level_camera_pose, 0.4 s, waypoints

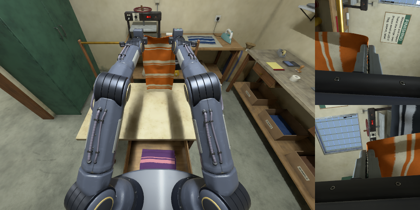R 103 286 797, -6 11 99, 0 99 -11, 2. L -95 288 798, 8 11 99, 0 -99 11, 2. Base. Head 0 50. Camera 1599, 0 77 64, 100 0 0
R526571449494511599500599489002 L476572449508511599500401511002 B500500500 E500500

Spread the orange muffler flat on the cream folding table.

R526579452494513599500599487000 L476579452507514599500401514000
